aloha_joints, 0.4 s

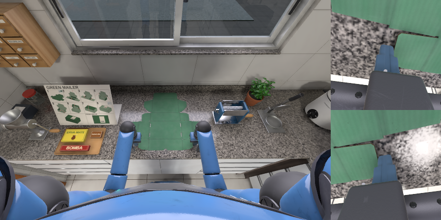R joints -2 -6 105 0 -99 3, 400 -201 27, 0 0 -100, 0 -100 0, 0. L joints -5 -5 105 0 -100 4, 402 189 28, 0 0 -100, 0 -100 0, 0. Torso joints 835. Base. Head -1 56. Camera 102 -1 850, 57 -1 -82, -1 -100 0
[-0.080, -0.090, 1.827, 0.005, -1.741, 0.078, 0.00, -0.043, -0.101, 1.836, 0.002, -1.734, 0.047, 0.00, 0.835, 0.000, 0.000, 0.000, -0.014, 0.969]

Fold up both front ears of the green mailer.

[-0.100, -0.089, 1.795, 0.006, -1.708, 0.098, 0.00, -0.065, -0.100, 1.802, 0.003, -1.701, 0.069, 0.01, 0.836, 0.000, 0.000, 0.000, -0.014, 0.969]
